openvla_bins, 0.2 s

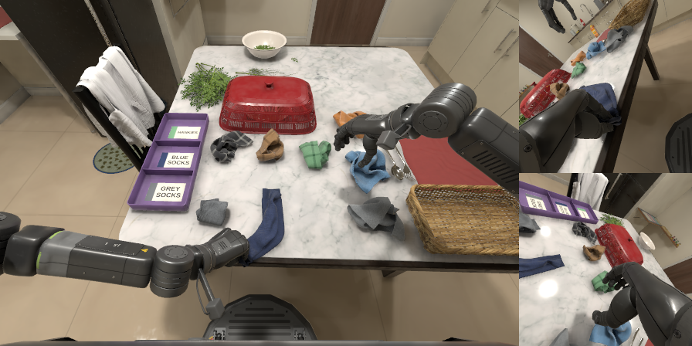R 232 -48 581, 0 60 80, -57 -66 49, 57, tips 15 11 124, 21 82 125, 4 83 125, -13 83 122, -27 85 109. L -51 225 611, 12 51 85, -74 62 -27, 0, tips 14 -39 126, 22 -53 126, 3 -51 125, -13 -47 122, -28 -49 109. Base. Head 0 52. Camera 644, 0 -60 -80

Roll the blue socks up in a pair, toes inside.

128 128 128 128 128 128 149 128 128 128 128 128 128 128 128 128 128 128 128 128 128 128 124 124 129 124 127 140 0 128 128 128 128 128 128 128 128 128 128 128 128 128 128 128 128 128 128 128 128
